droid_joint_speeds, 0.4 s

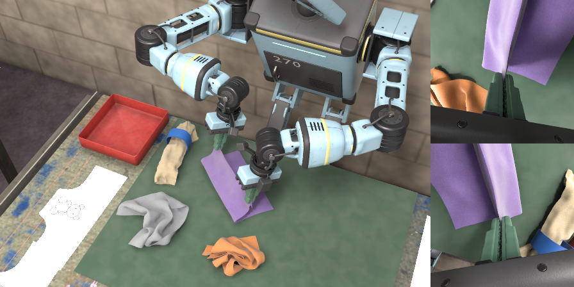R joints 123 31 -95 115 81 -94 35, 468 -131 933, 19 -16 -97, 73 -64 25, 2. L joints 119 17 -91 78 87 -76 -69, 606 34 931, 18 -16 -97, -74 63 -25, 2. Torso joints 397. Base. Camera 1405 362 2158, -58 -31 -75, -44 90 -3

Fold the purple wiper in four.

[-0.12, -0.04, -0.01, 0.02, -0.02, 0.07, 0.08, 1.00, -0.07, 0.05, -0.04, 0.09, -0.02, -0.03, 0.02, 1.00, 0.000, 0.000, 0.000, 0.000]
